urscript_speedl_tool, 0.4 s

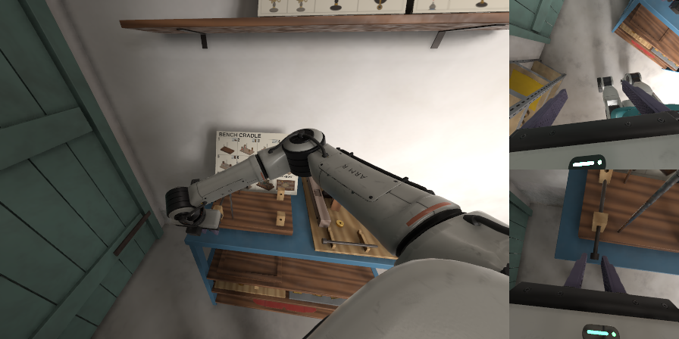R -158 527 371, 4 93 37, 99 0 -12, 33. L -318 253 -21, 0 100 0, 84 0 55, 128. Base. Head -33 35. Camera 601, 0 58 82, 100 0 0

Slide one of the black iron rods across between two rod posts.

speedl(in_tool([0.000, 0.000, 0.000, 0.00, 0.00, 0.00]), a=5) # right
rq_move(254) # right
speedl(in_tool([0.000, 0.000, 0.000, 0.00, 0.00, 0.00]), a=5) # left
rq_move(0) # left
set_base([0.000, 0.000, 0.000])
set_head([0.00, 0.00])
